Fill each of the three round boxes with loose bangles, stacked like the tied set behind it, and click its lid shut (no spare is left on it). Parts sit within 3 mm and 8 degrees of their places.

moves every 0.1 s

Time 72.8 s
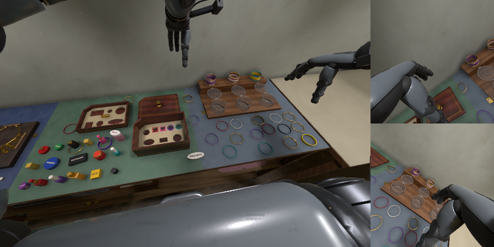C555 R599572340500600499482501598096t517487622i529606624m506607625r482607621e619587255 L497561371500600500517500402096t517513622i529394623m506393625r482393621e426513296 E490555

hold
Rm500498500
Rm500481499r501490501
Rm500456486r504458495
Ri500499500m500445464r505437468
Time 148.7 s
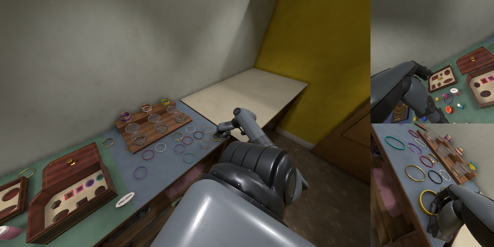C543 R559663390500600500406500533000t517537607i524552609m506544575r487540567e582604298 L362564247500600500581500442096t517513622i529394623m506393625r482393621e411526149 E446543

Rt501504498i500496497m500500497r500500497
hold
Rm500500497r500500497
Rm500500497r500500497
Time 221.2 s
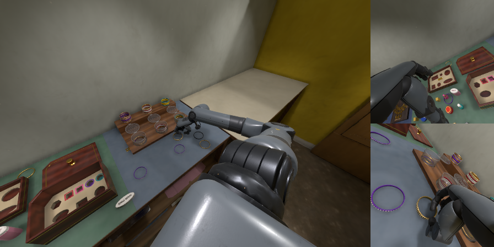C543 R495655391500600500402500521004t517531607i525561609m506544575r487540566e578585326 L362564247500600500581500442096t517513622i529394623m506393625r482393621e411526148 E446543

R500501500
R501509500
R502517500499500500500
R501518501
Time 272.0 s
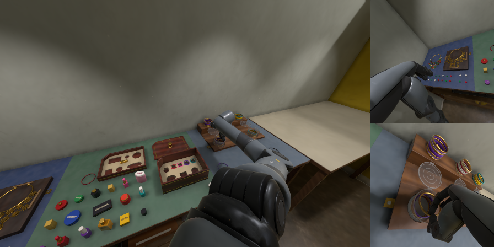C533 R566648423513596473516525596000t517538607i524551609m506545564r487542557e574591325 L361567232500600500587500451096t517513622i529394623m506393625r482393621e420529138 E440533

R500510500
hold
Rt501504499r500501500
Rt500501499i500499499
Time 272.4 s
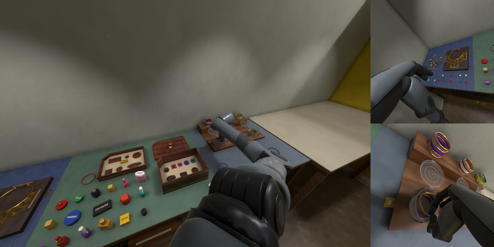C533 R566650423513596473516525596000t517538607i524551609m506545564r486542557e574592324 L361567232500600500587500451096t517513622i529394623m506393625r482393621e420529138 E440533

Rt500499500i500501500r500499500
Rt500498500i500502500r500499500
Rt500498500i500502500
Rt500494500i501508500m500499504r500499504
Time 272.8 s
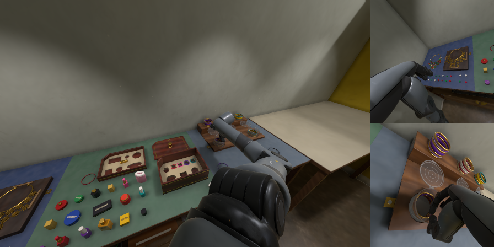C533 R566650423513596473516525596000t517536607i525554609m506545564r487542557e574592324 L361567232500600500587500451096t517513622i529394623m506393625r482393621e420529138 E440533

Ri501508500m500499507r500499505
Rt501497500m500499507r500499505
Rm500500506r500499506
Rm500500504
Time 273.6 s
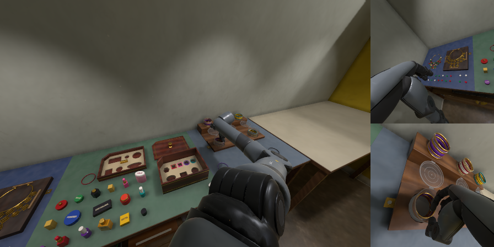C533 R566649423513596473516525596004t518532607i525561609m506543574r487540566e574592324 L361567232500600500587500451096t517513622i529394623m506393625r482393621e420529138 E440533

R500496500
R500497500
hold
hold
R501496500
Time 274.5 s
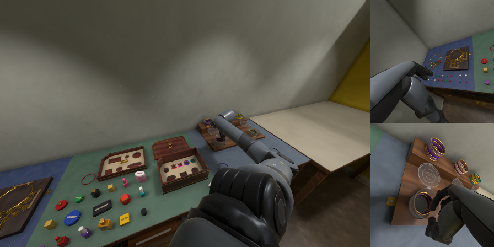C533 R565644419512596474518523596004t518532607i525561609m506543574r487540566e578591321 L361567232500600500587500451096t517513622i529394623m506393625r482393621e420529138 E440533

R492501460506513501500
R492507456507516501500
R491511456507517501500e509515459
R491514456506517501500
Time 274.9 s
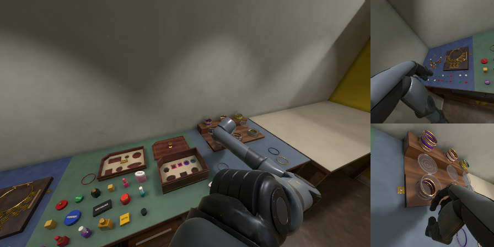C533 R561646401506598483539514591004t518532607i525561609m506543574r487540566e583598303 L361567232500600500587500451096t517513622i529394623m506393625r482393621e420529139 E440533

R491515457506516501500
R491516457507516501500
R491516457507516501500
R492516460506515501500e494510463
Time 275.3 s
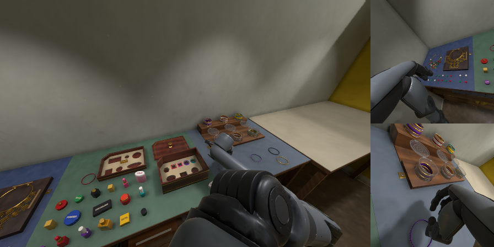C533 R557652383502600493560505580004t518532607i525561609m506543574r487540566e582605285 L361567232500600500587500451096t517513622i529394623m506393625r482393621e420529138 E440533

R493515464505514501500e493507468
R494512472504511501500
R495509480503508500500
R498505489501504500500
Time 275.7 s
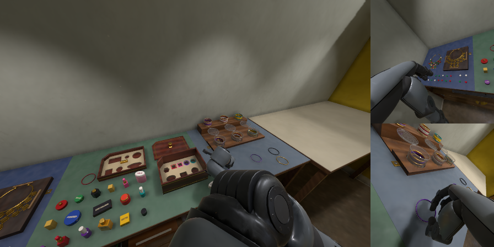C533 R555657370500600500572500569004t518532607i525561609m506543574r487540566e580608273 L361567232500600500587500451096t517513622i529394623m506393625r482393621e420529139 E440533

hold
hold
hold
R500505500
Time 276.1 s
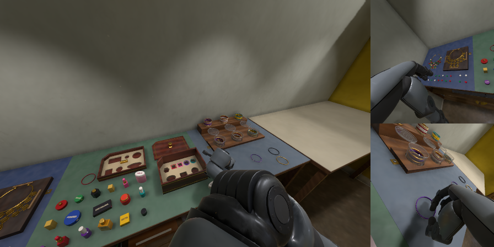C533 R555658369500600500573500568004t518532607i525561609m506543574r487540566e579608272 L361567232500600500587500451096t517513622i529394623m506393625r482393621e420529138 E440533

R500515501
R500520501
R500518501
R500513500
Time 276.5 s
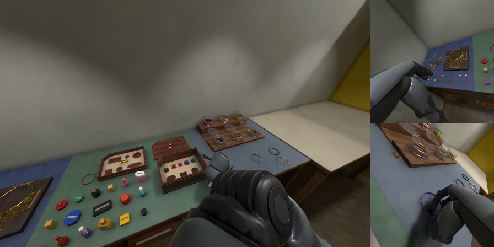C533 R555665370500600500573500569004t518532607i525561609m506543574r487540566e578609272 L361567232500600500587500451096t517513622i529394623m506393625r482393621e420529138 E440533

R500508500
Rt500504501i500496501
R500504500
R500503500i500496501
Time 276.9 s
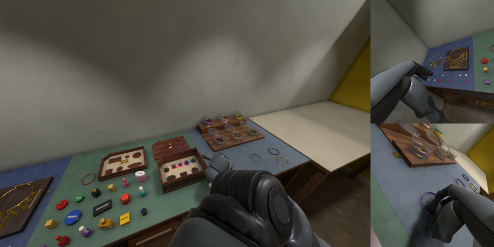C533 R555666370500600501573499569000t518535607i525557609m506543574r487540566e578610272 L361567232500600500587500451096t517513622i529394623m506393625r482393621e420529139 E440533

Rt500503500i500495500
R500502499i500495500
Rt500503500i500495500
Ri500496500
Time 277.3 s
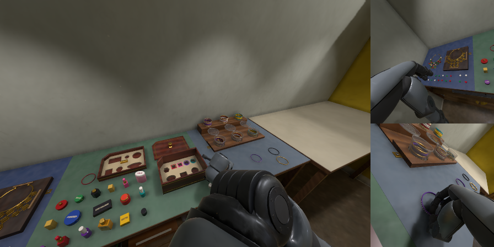C533 R555665370500600500573500569000t518537607i524553609m506543574r487540566e577610272 L361567232500600500587500451096t517513622i529394623m506393625r482393621e420529139 E440533

Rt500499500i500500499
Rt500502499i500498498m500500498r500500499
Rt501504498i500496497m500500497r500500497
R500501500m500500497
Rm500500497r500500497
Rm500500497r500500497
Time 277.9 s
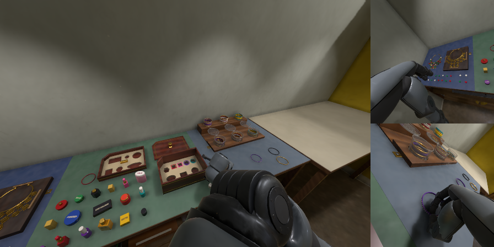C533 R555666370500600500573500569000t518538607i524552608m506544571r487540563e577610272 L361567232500600500587500451096t517513622i529394623m506393625r482393621e420529139 E440533

Rm500500497
Rm500500497r500500497
hold
Rm500500497r500501497
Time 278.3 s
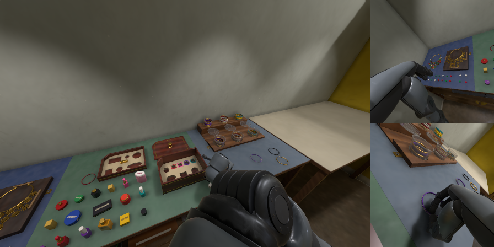C533 R555666370500600500573500569000t518538607i524552608m506544567r487540560e577610272 L361567232500600500587500451096t517513622i529394623m506393625r482393621e420529139 E440533

R501495500
R501486502
R501475508499499501500m500501498r500501499
R502466517497497502500
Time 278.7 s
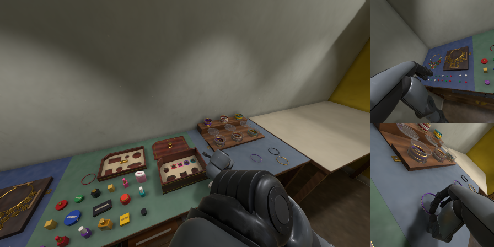C533 R555660371499600499572501569000t518538607i524552608m506544565r487541558e578609273 L361567232500600500587500451096t517513622i529394623m506393625r482393621e420529138 E440533

R504463529495494502500
R506467539494493502500e508492542
R507472546494493503500e505491548
R508477549495493503500e500491549
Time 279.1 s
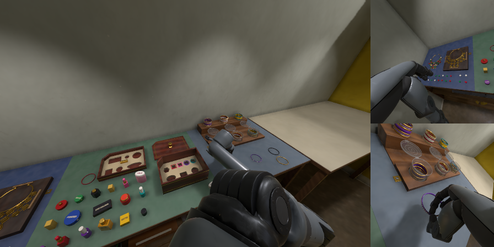C533 R557646387496599491566510575000t518538607i524552608m506545564r487542557e580606290 L361567232500600500587500451096t517513622i529394623m506393625r482393621e420529138 E440533

R508482551495494502500e495490549
R508486552495494502500e492487549
R508491552496493503500e489485547
R508497549496494503500e486485543
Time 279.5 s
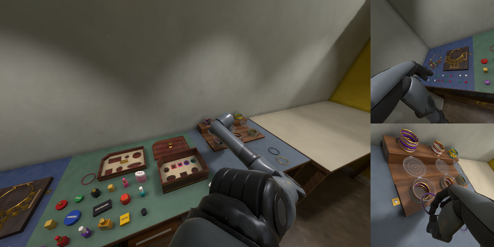C533 R560639409493598482557519580000t518538607i524552608m506545564r487542557e577601312 L361567232500600500587500451096t517513622i529394623m506393625r482393621e420529138 E440533

R507504540497495502500
R505512527498496501500
R503512514499498500500
R501507505500499500500
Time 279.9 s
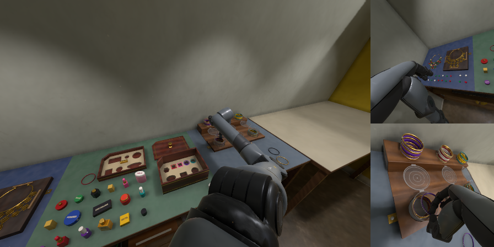C533 R562643421492597476552524582000t518538607i524552608m506545564r487542557e571597323 L361567231500600500587500451096t517513622i529394623m506393625r482393621e420529138 E440533

hold
hold
hold
hold
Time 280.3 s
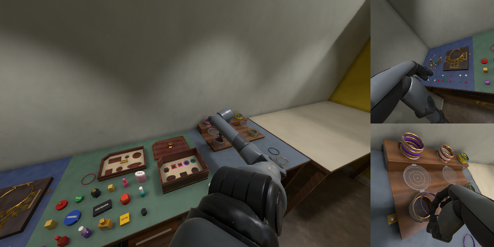C533 R562643422492597477552524582000t518538607i524552608m506545564r487542557e571597324 L361567232500600500587500451096t517513622i529394623m506393625r482393621e420529138 E440533

R499506500501500501500
R497512501
R498514501501501501500
R499512500
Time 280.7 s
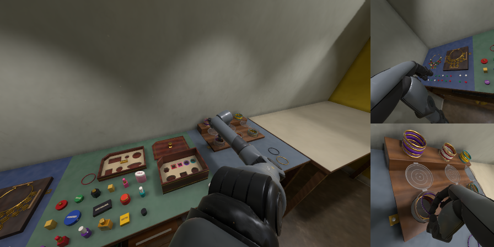C533 R561647422490597478552524582000t518538607i524552608m506545564r487542557e570599323 L361567232500600500587500451096t517513622i529394623m506393625r482393621e420529138 E440533

R500509500
R500506500
R500503500
Ri500497499r500501499
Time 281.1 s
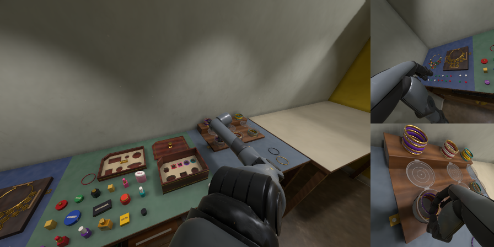C533 R561650422490597478552524582000t518538607i524552608m506545564r487542557e570600323 L361567232500600500587500451096t517513622i529394623m506393625r482393621e420529138 E440533

Rt500501500i500499500r500501500
Rt500499500i500501500r500499500
Rt500498500r500499501
Rt500497500i500502500
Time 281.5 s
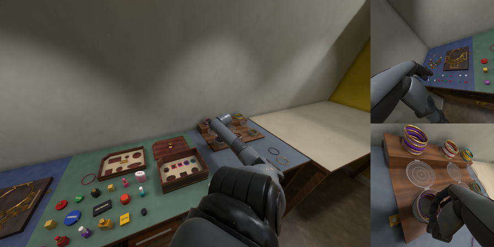C533 R561650422490597478552524582000t518537607i524553608m506545564r487542557e569600323 L361567232500600500587500451096t517513622i529394623m506393625r482393621e420529138 E440533

Rt500495500i501507500m500499505r500499504
Ri501507500m500499507r500499505
Rm500499507r500499506
Rt500499501m500500506r500500505
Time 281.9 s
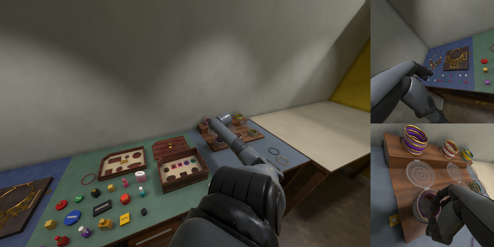C533 R561650422490597478552524582003t518532607i525560608m506543570r487541562e570600323 L361567232500600500587500451096t517513622i529394623m506393625r482393621e420529138 E440533

Rr500500504
Rm500501503
R500498500
R500497500m500500501r500500501
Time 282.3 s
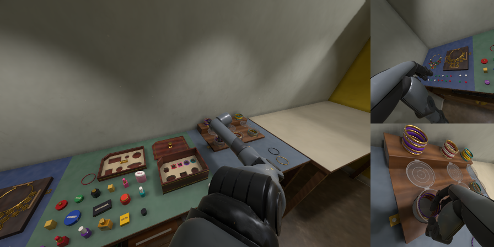C533 R561650422490597478552524582004t517532608i525560608m506544574r487541566e570599323 L361567232500600500587500451096t517513622i529394623m506393625r482393621e420529138 E440533

R500496500
R500495500
hold
hold
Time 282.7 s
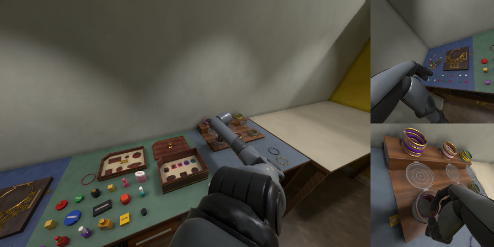C533 R561648422490597478552524582004t517532608i525560608m506544575r487541567e570599323 L361567232500600500587500451096t517513622i529394623m506393625r482393621e420529138 E440533

hold
R501491500
R501483501500501500500
R502481503502505498500
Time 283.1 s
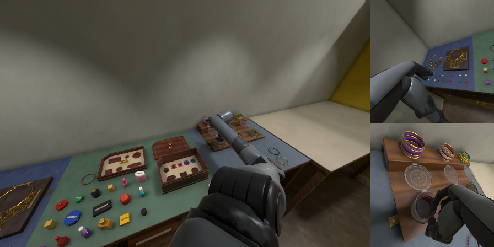C533 R561645422490597478552524582004t517532608i525560608m506544575r487541567e570598323 L361567232500600500587500451096t517513622i529394623m506393625r482393621e420529138 E440533

R503484505504510497500
R505490508505512496500
R506496511504512496500
R505500510503510497500
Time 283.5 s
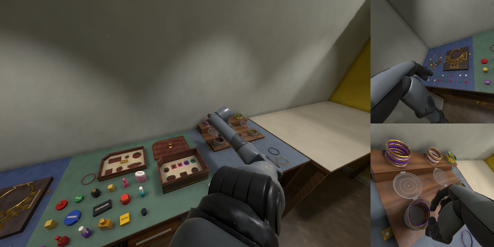C533 R563640426492599486566515573004t517532608i525560608m506544575r487541567e569597326 L361567232500600500587500451096t517513622i529394623m506393625r482393621e420529138 E440533

R504501507503507498500
R502500504
R501500501501501499500
hold
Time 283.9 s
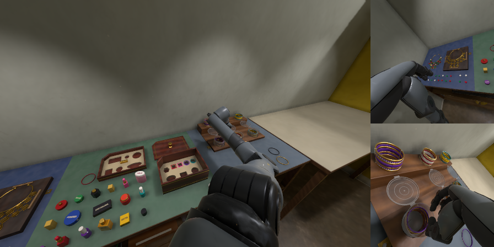C533 R564640428494599490571512569004t517532608i525560608m506544575r487541567e567597327 L361567232500600500587500451096t517513622i529394623m506393625r482393621e420529138 E440533

hold
B499500499
B494500490
B483500474
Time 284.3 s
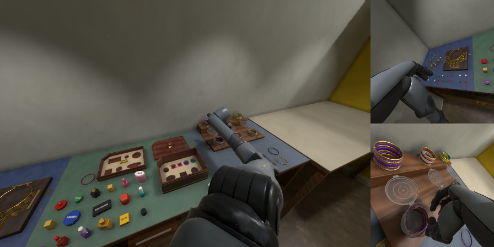C533 R565640428494599489571511569004t517532608i525560608m506544575r487541567e568598326 L362567231500600500587500451096t517513622i529394623m506393625r482393621e421529138 E440533

R503499499 B471501455
R506500498 L506497500 B463502441
R506500498 B458503435
B458503436
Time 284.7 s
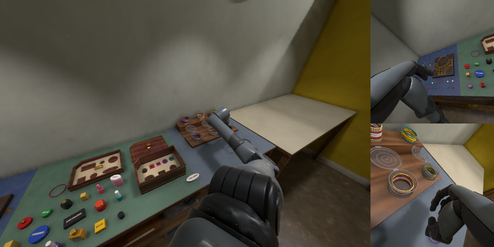C533 R565641428494599489571512569004t518532608i525560608m506544575r487541567e567598326 L361567232500600500587500451096t517513622i529394623m506393625r482393621e419529138 E440533

R499499499 B462502444
B469502456
R497498500 B480501472
R497499501 L497501500 B492500489
